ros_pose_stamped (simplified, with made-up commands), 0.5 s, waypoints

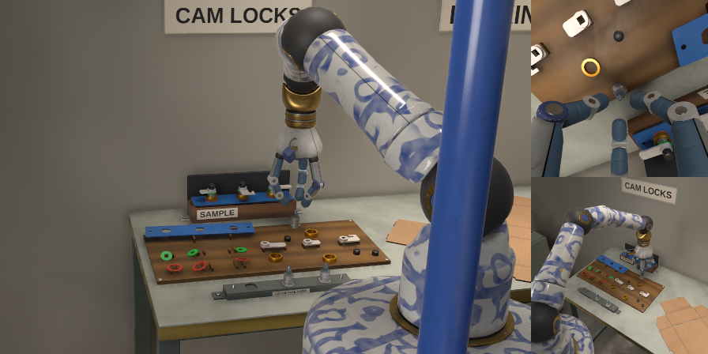R 617 -163 62, 0 0 -100, 98 19 0, 28, tips 0 -22 146, 19 11 146, -19 11 147. Base. Camera -553 733 621, 77 -54 -33, -56 -83 3
pose: {position: {x: 0.6167, y: -0.1633, z: 0.0616}, orientation: {x: -0.636, y: -0.772, z: 0.002, w: 0.001}}
gripper: {position: 0.0282}
thumb: {thumb_x: 0.0000, thumb_y: -0.0222, thumb_z: 0.1462}
index: {index_x: 0.0191, index_y: 0.0109, index_z: 0.1464}
middle: {middle_x: -0.0193, middle_y: 0.0109, middle_z: 0.1468}
base: {forward: 0.0000, left: 0.0000, turn_left: 0.000}

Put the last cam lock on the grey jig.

pose: {position: {x: 0.6168, y: -0.1618, z: 0.0206}, orientation: {x: -0.636, y: -0.772, z: -0.003, w: -0.001}}
thumb: {thumb_x: 0.0000, thumb_y: -0.0212, thumb_z: 0.1461}
index: {index_x: 0.0182, index_y: 0.0105, index_z: 0.1464}
middle: {middle_x: -0.0178, middle_y: 0.0105, middle_z: 0.1468}
base: {forward: 0.0001, left: 0.0000, turn_left: 0.000}
